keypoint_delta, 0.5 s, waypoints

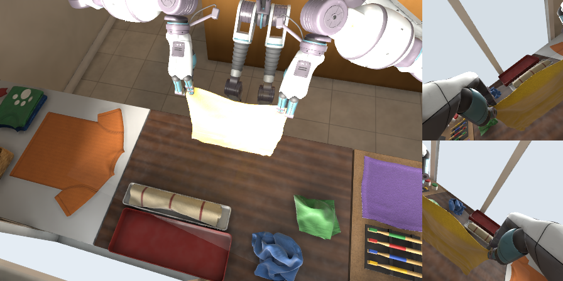R -114 665 519, 0 100 -3, -16 -3 -99, 0, tips 20 51 153, 30 63 155, 6 60 155. L 176 667 439, -1 100 -4, 34 4 94, 0, tips 21 -54 151, 29 -70 155, 6 -66 152. Base. Camera 1812, -6 89 45, 100 7 0

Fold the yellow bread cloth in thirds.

R503519533510491549509500550t505530487i499477490m501491495 L502517534515494547516502547t504478490i499520492m500504498
